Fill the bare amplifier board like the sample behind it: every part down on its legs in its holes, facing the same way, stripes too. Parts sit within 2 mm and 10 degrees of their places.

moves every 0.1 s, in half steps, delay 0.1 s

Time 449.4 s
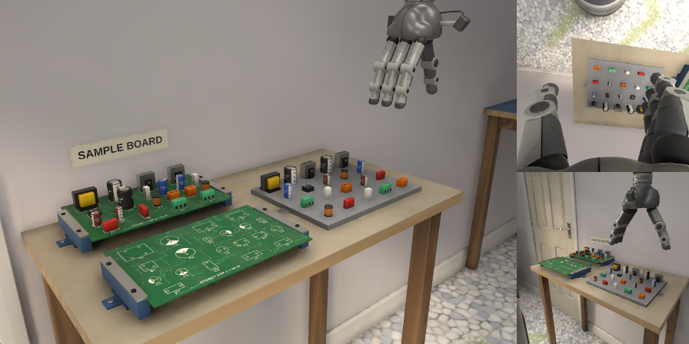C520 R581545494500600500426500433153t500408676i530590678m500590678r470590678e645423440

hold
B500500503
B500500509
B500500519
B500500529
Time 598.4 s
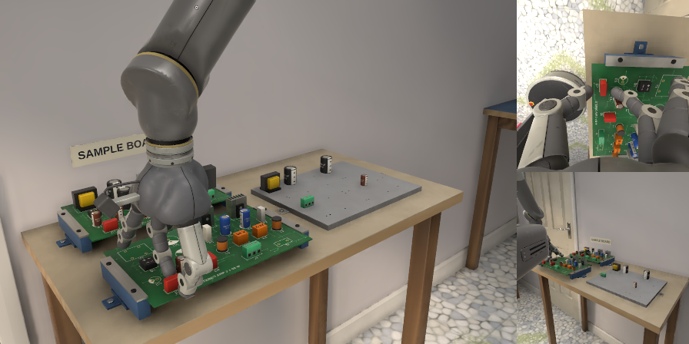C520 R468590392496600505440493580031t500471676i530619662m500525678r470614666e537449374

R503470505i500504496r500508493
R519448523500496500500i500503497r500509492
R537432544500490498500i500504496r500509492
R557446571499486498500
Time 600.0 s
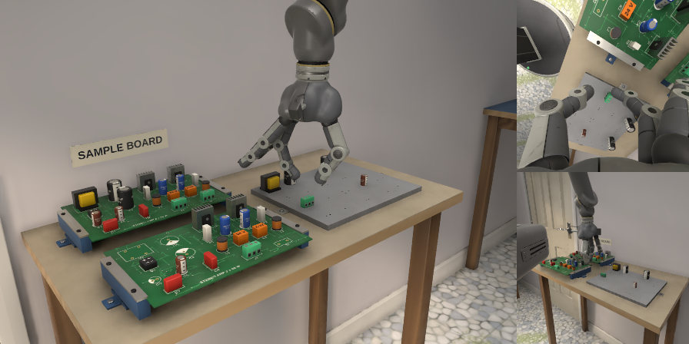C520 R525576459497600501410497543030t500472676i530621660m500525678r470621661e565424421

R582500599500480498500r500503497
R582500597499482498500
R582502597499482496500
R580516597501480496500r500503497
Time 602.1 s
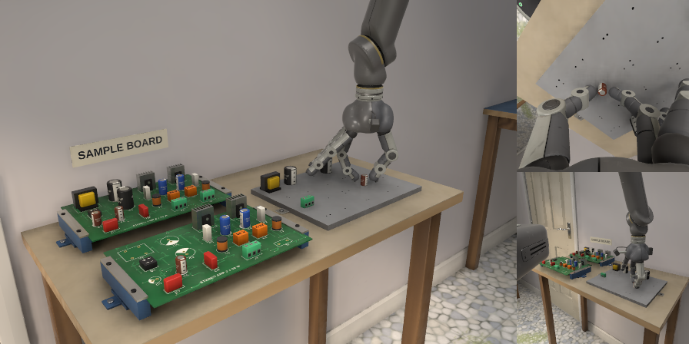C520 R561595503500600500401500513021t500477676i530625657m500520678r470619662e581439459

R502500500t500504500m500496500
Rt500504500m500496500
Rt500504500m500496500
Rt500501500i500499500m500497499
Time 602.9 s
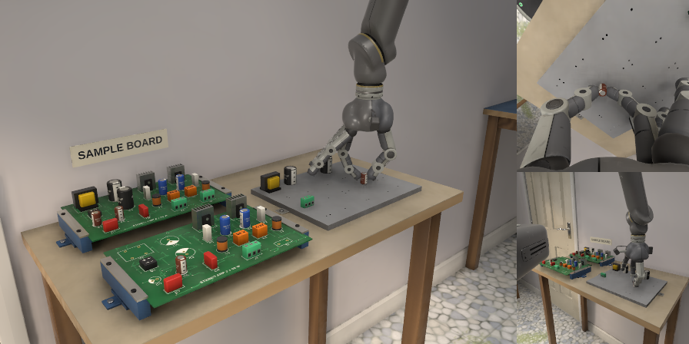C520 R561593503500600500401500513011t500481675i530620661m500516678r470617664e581438458

R459416457500518500500i500492506r500494505
R434414433500528500500i500492505r500494504
R417430415499536498500i500492505r500492505
R411462407499538498500i500492505
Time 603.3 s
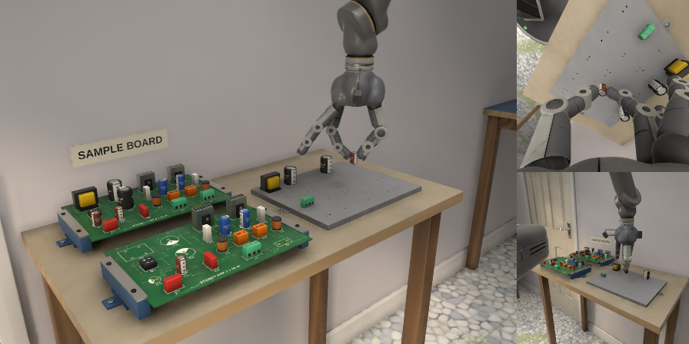C520 R550576491499600501405499530011t500481675i530610668m500515678r470610669e580427444

R409488407498540500500i500492505r500495503e447492428
R411498407498540500500i500492505r500495502
R409500407500538500500i500491504r500496502
R411500407500538500500
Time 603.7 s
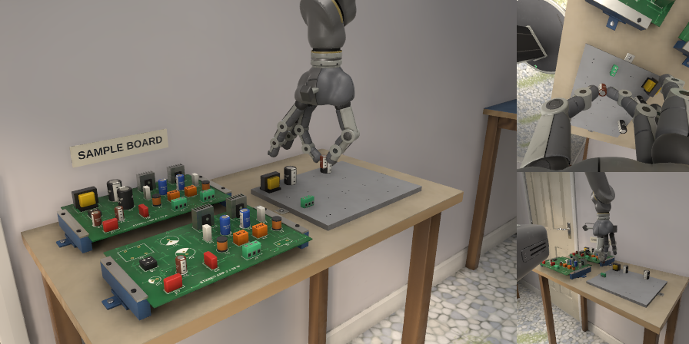C520 R530572471500600500418500558011t500481675i530601674m500515678r470602673e569424427

R411500407500540500500i500495502r500495502
R408502409500540502500
R411502407500538502500
R411500407500538502500r500497501
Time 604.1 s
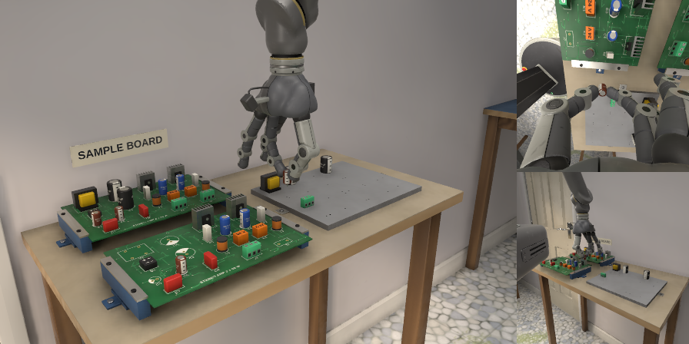C520 R510572450500600500440500580011t500481675i530595676m500515678r470597675e558426412

R411498407500540500500
R410500409500540500500
R409500407500540502500
R411500407500540502500
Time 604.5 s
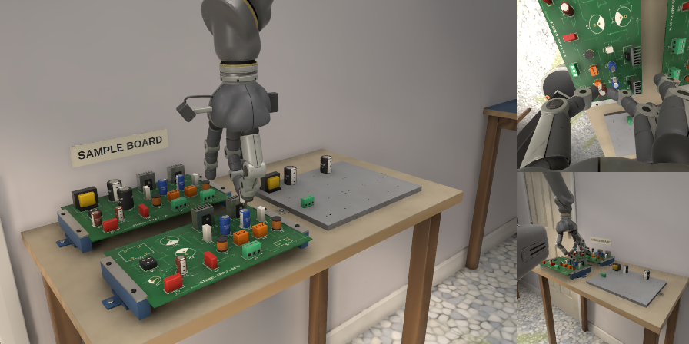C520 R489572429500600500467500594011t500481675i530595676m500515678r470594676e550431397

R412504410500538502500
R411516407500538502500
R414532412500538500500
R428552423500532500500
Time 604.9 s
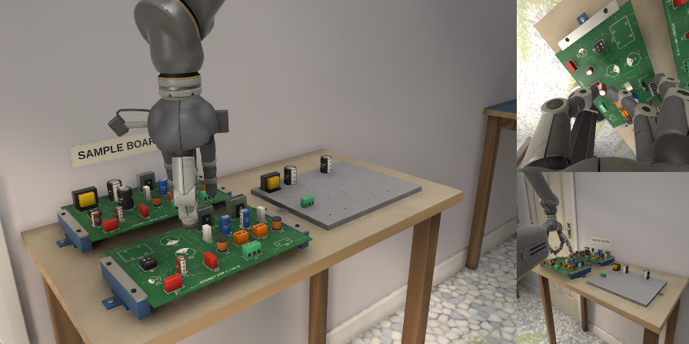C520 R470575408500600500497500600011t500481675i530594676m500515678r470594676e541441382

R444562442500524502500
R468548470499514504500
R490526491500506502500
R500508500
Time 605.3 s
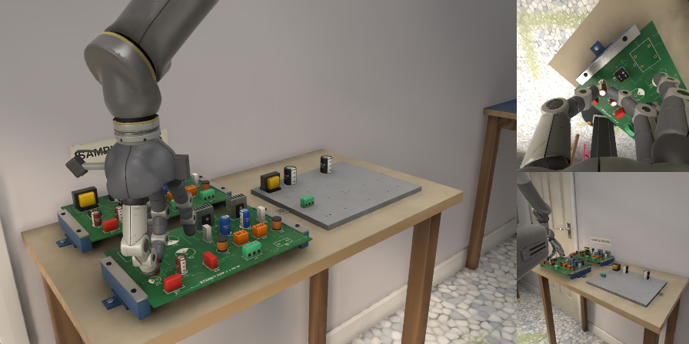C520 R459586398501600500513499599011t500481675i530594676m500515678r470594676e533455374

R501502502
hold
hold
hold
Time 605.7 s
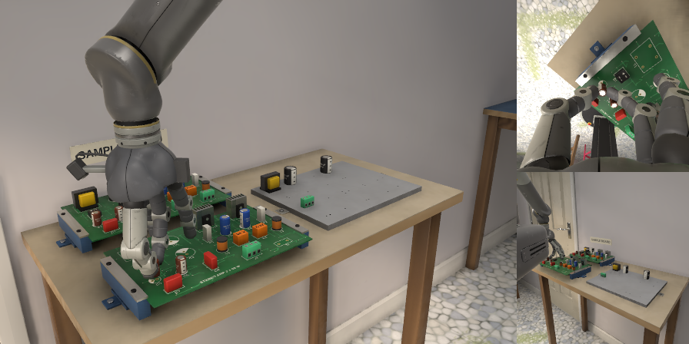C520 R459586398501600500513500599011t500481675i530594676m500515678r470594676e533456374

R500500500
hold
R500502500504502501500
hold
R500502498502500499500
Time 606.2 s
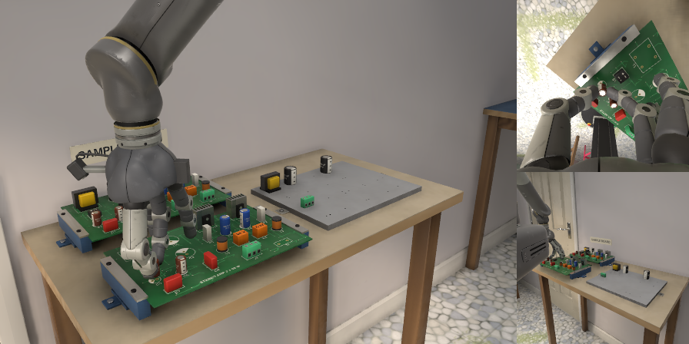C520 R459587398500600502514498599011t500481675i530594676m500515678r470594676e533456373

R500504502
R500506502
R500506500
R500508500
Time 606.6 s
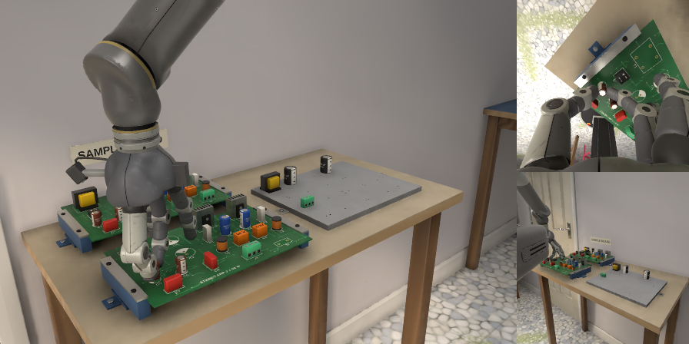C520 R459588398501600502514498599011t500481675i530594676m500515678r470594676e532457372

hold
hold
hold
R500502500t500506498m500490496
Rt500502499m500497499
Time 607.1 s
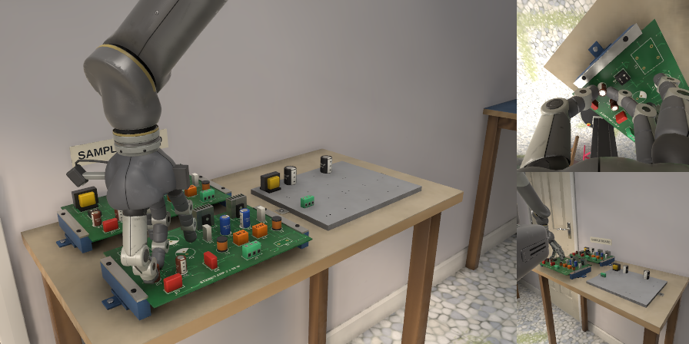C520 R459589398501600502514498599011t500481675i530594676m500515678r470594676e532458372

Rt500499500m500501500
Rt500498500m500502500
Rt500496500m500503500
Rt500496500m500503500
hold
Ri500514493m500503500r500513493
Ri500520489r500520489
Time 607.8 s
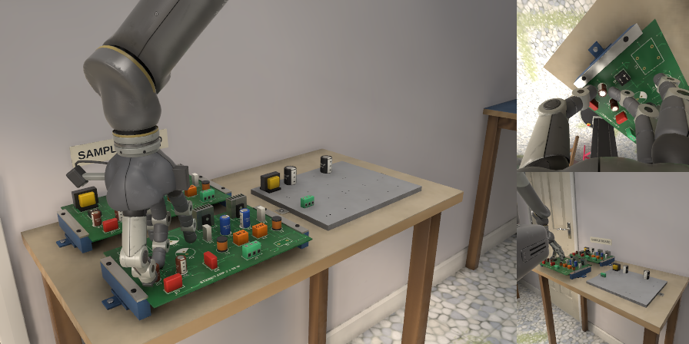C520 R459589398501600502514498599020t500477675i530594676m500519678r470594676e532458372

R500490500i500520488
R502480500i500516489m500501500r500515490
R502468500i500512491r500512491
R500460500i500509493r500510492
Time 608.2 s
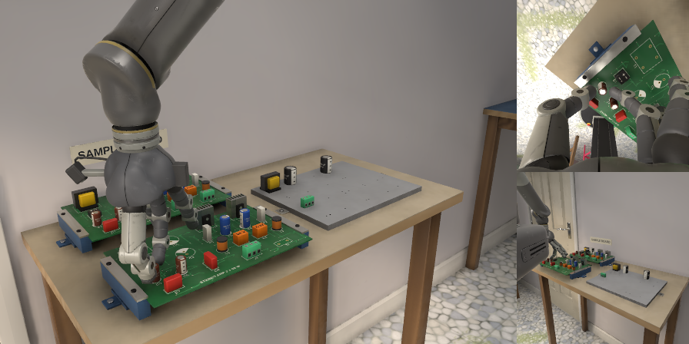C520 R459587398501600502514498599022t500476676i530615664m500521678r470614665e533457372

R498468500
R500482500i500502498r500503497
R500492500
Rr500501499
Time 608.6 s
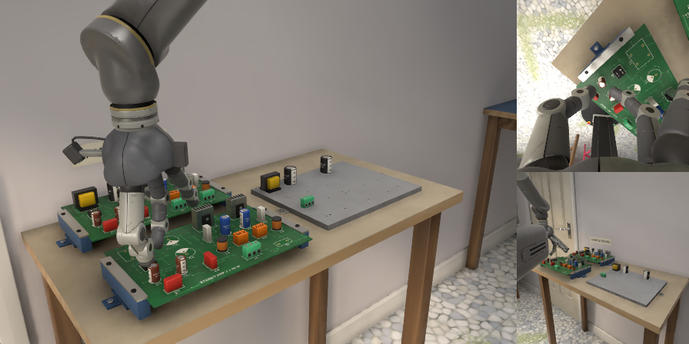C520 R459580398501600502514498599023t500476675i530624658m500522678r470623658e535453372

hold
hold
R506498512t500491500m500509500
R514494528t500489500m500511500
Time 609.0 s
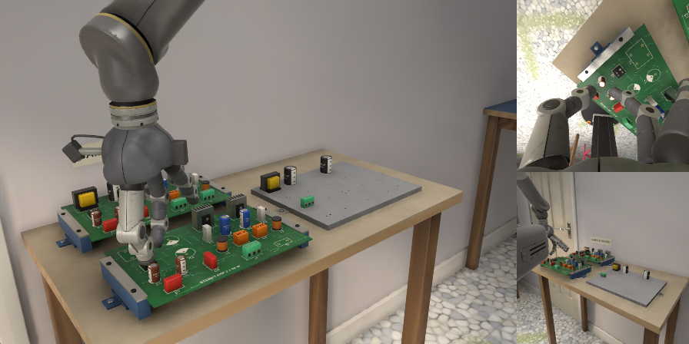C520 R459580398501600502513498599023t500476676i530624657m500522678r470625657e535453372

R531490561
R548490591
R559494608
R560498613
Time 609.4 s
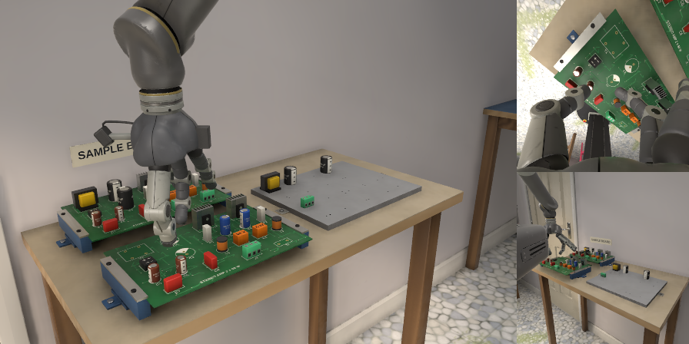C520 R467578413501600502513498599043t500466676i530624657m500532678r470625657e537448378

R560498613
R560500613498500500500
R559500615
R561500617500500500500
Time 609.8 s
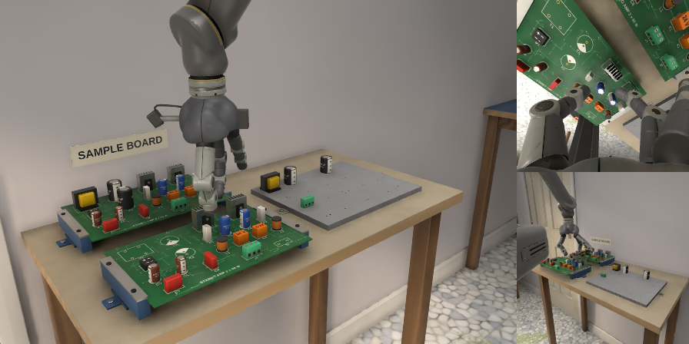C520 R481578439500600501513499599044t500465676i530624657m500533678r470625657e539442393

R560498613
R560498611
R562500613500500500500
R561500615
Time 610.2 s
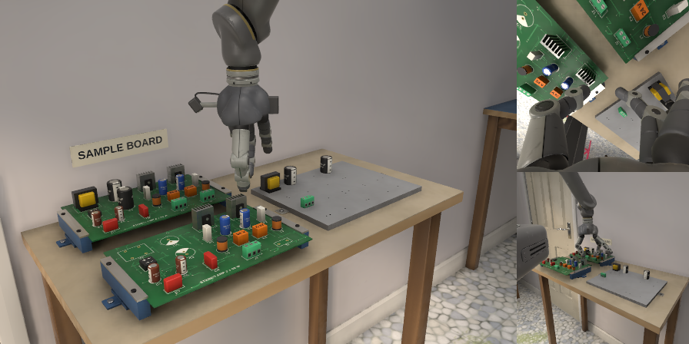C520 R494578464500600501513499599044t500465676i530624657m500533678r470625657e542441408

R561500615
R560500613
R558506612500500500500
R558514612
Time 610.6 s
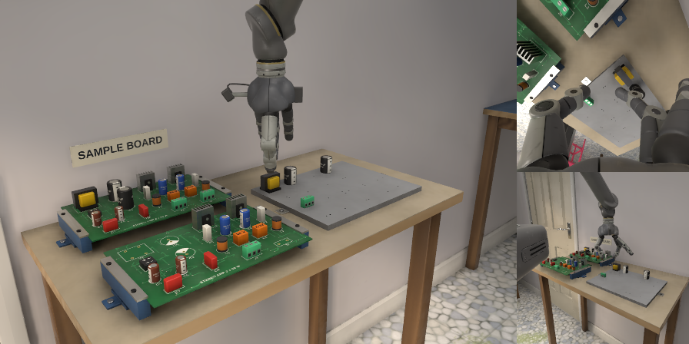C520 R508578490500600501513499599044t500465676i530624657m500533678r470625657e546442425

R550526594
R537534570
R520528538500500500500
R507518512
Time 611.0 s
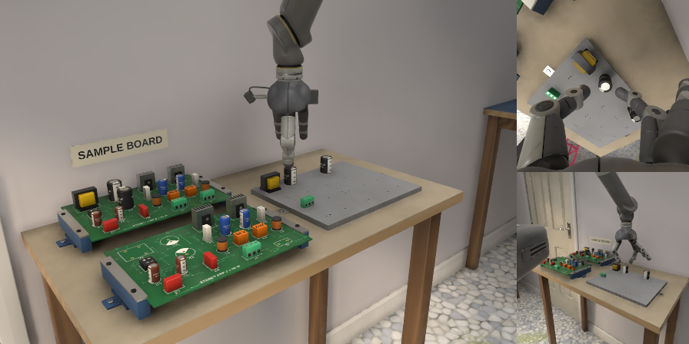C520 R518584508500600500513500599044t500465676i530624657m500533678r470625657e549449440

hold
hold
hold
R500500502
R500504502t500504500m500496500
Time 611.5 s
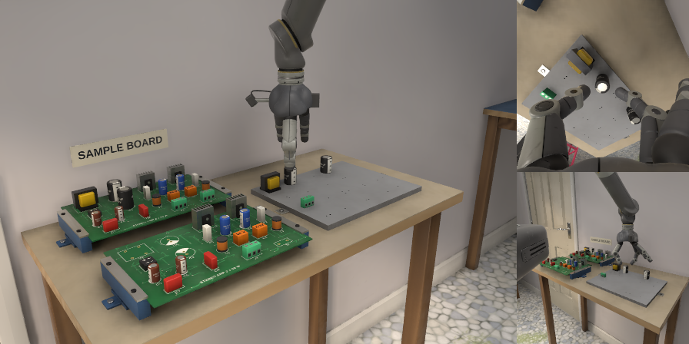C520 R518586509500600500513500599044t500465676i530624657m500533678r470625657e549451442

R500516500m500495500
R500528498t500504500m500495500
R500526500t500504500m500495500
R500518500t500504500m500495500
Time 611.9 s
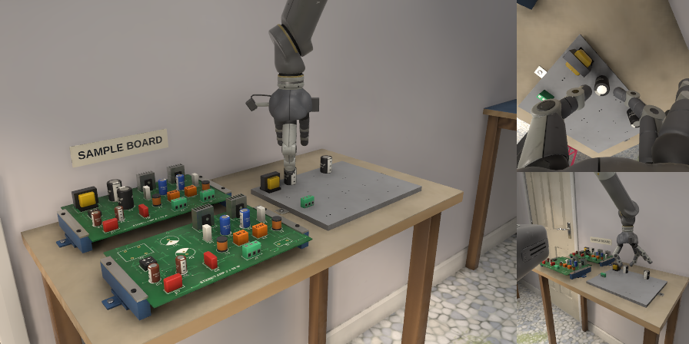C520 R518589509500600500513500599037t500469675i530624657m500529678r470625657e548453443

Rt500504500m500495500
Rt500504500m500495500
Rt500504500m500495500
R500500500t500501500m500498499
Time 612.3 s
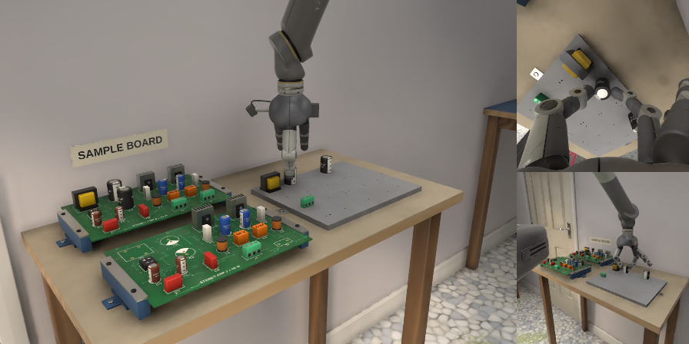C520 R518591509500600500513500599028t500472676i530624657m500524678r470625657e548455443

Rt500503499i500497502m500493498r500497503
Rt500506498i500493506m500489496r500494505
R500498500t500508497i500492506m500487495r500493506
R500486500t500509497i500492506m500487495r500492506
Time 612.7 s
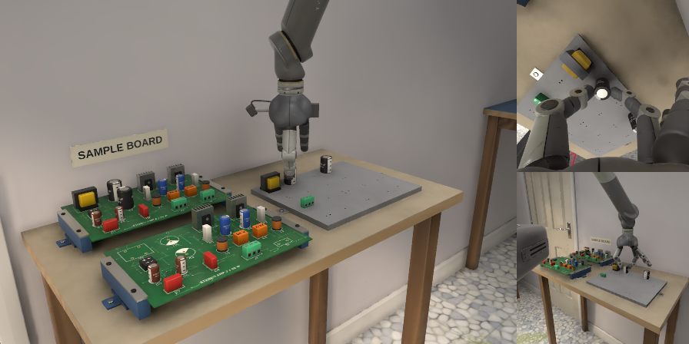C520 R518591509500600500513500599026t500473676i530620660m500522678r470621660e548455443

R499470498i500492506r500492506
R491440486i500492505m500487496r500492506
R479414468i500492505r500492505
R454408440i500492505r500492505
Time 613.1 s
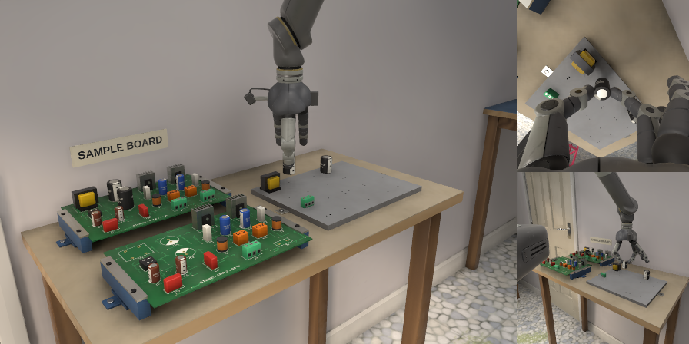C520 R517582507500600500513500599025t500474675i530610667m500522678r470612667e549450440

R437420411i500492505r500492505
R425450398t500508498i500492504r500492505
R422480393i500492504r500492505
R422496393i500492504r500492504
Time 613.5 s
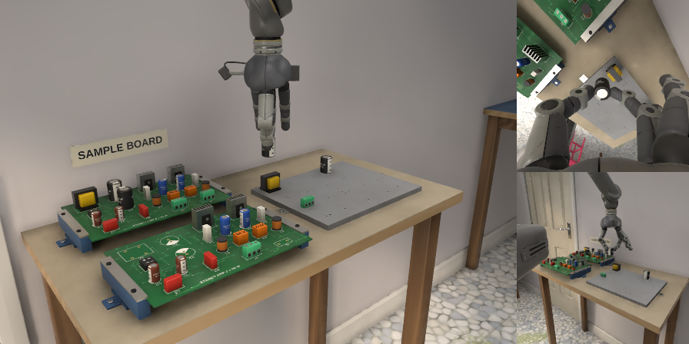C520 R503567488500600500513500599025t500474675i530601673m500522678r470603673e549439425

R424500396
R424502394
R424502394r500497501
R422500395
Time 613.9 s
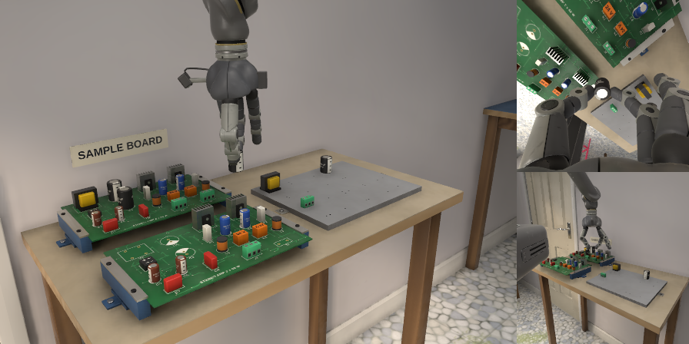C520 R485567464500600500513500599025t500474675i530595676m500522678r470596676e544439411

R424504396
R424522396
R425540398
R438560414
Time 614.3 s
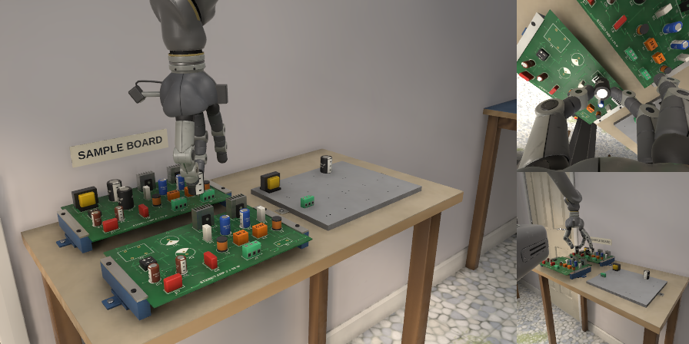C520 R468571441501600500513500599025t500474675i530595676m500522678r470594676e538444398

R452566433
R473550465
R490528489
hold
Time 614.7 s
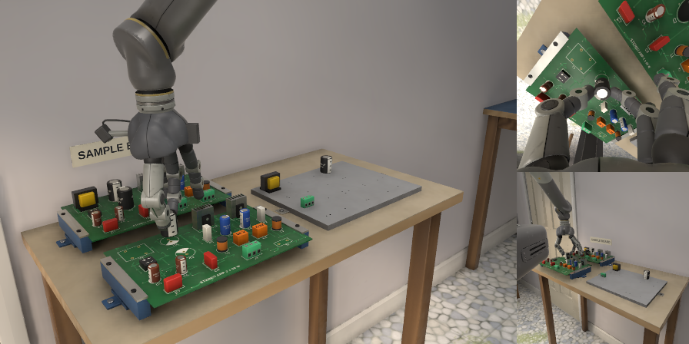C520 R459583428501600500513500599025t500474675i530595676m500522678r470594676e531455392

hold
R500500500500500502500
hold
hold
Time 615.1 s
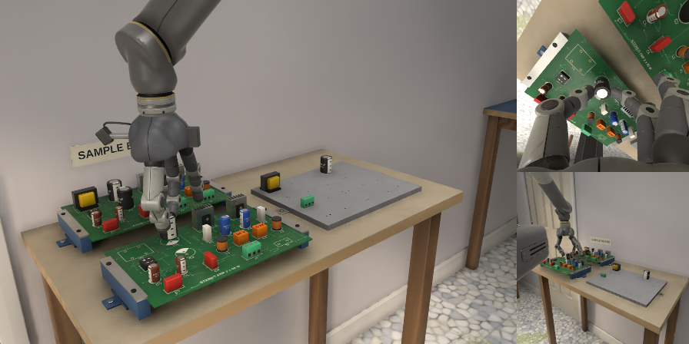C520 R459583428500600500513500599025t500474675i530595676m500522678r470594676e531456392

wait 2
R502500499
R502502499
hold
R500504500
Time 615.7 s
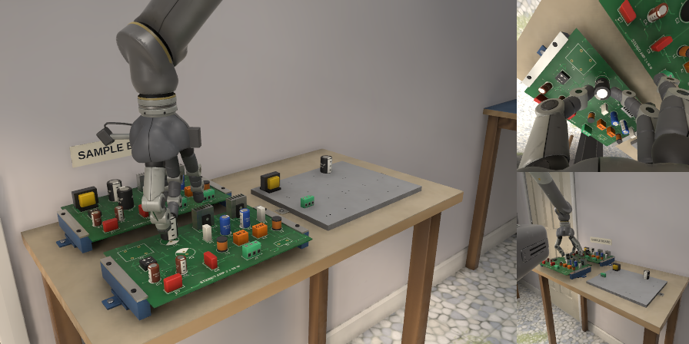C520 R460584428500600500513500599025t500474675i530595676m500522678r470594676e531456392

R500506500
R500508500
R500508500
hold
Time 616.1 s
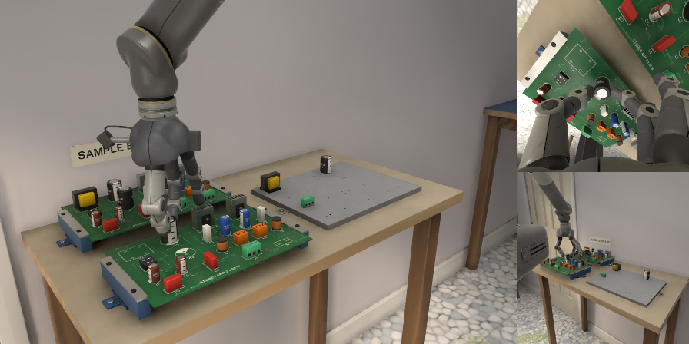C520 R460585428500600500513500599025t500474675i530595676m500522678r470594676e530457392

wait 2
R500500500t500506498m500490497
R500502500t500502499m500497499
Rt500499500m500501500
Rt500498500m500502500
Rt500497500m500503500
Rt500495500m500504500
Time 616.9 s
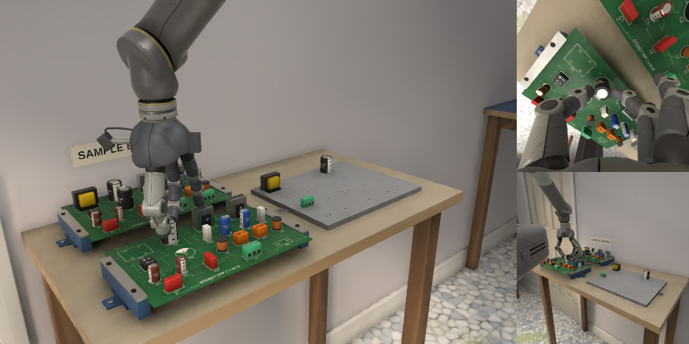C520 R459586428500600500513500599028t500472675i530595676m500523678r470594676e530457392

Rt500493500i500514493m500508500r500515492
Rt500495500i500520489r500520489
Ri500522486r500522487
R500498500i500516489r500517488
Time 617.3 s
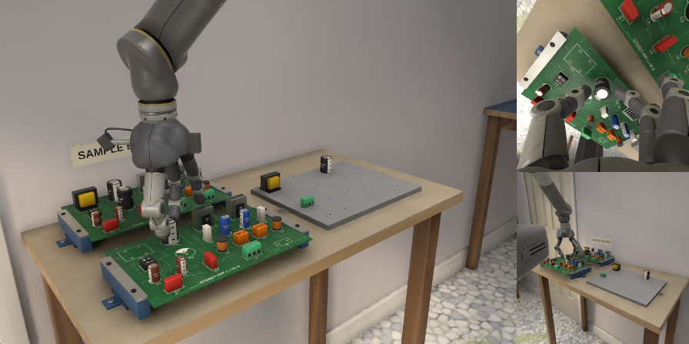C520 R460586428500600500513500599040t500467676i530605671m500530678r470605671e530457392

R500488502i500512491r500512491
R503476503500502500500
R520460513500506500500i500504497r500504496
R541454528500514500500e524458495
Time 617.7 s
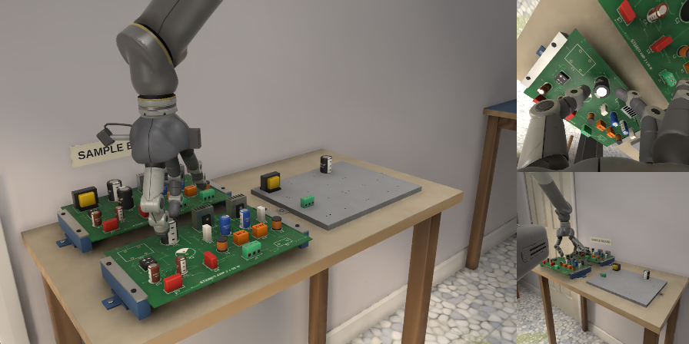C520 R460583429500600500513500599043t500466676i530623659m500532678r470623658e531455392

R567466548500522500500r500501499
R586486561500530500500i500502498r500505496
R597498570500534498500i500502498r500505496
R599500570500534498500r500503497
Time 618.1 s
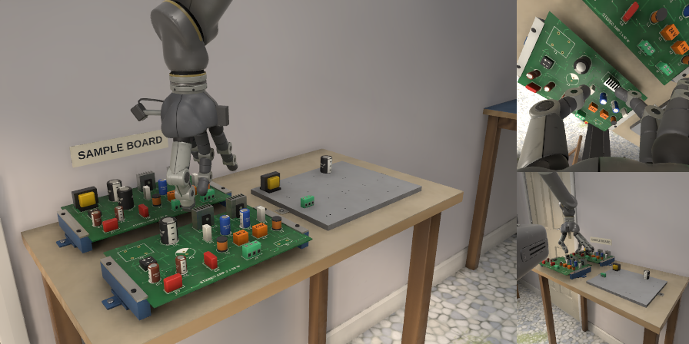C520 R473576438499600500529500596043t500466676i530623659m500532678r470622660e537445393

R597500570500534500500
R599500570500534500500i500503497
R600500573499534498500r500503497
R599504570499532498500
